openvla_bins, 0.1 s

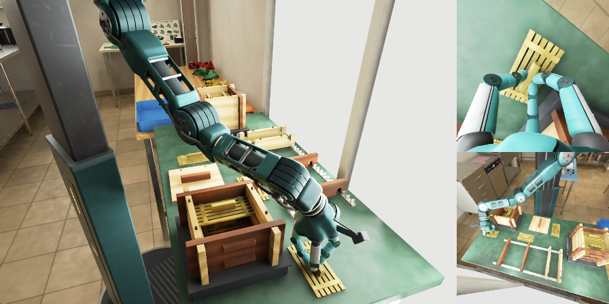R 192 251 626, 5 91 40, -96 16 -23, 7, tips 0 -18 151, 7 4 149, -7 4 149. Base. Camera 562, -2 -86 -50

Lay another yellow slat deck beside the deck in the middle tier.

128 123 125 128 128 128 0 128 128 128 128 128 128 128 128 128 128 128 128
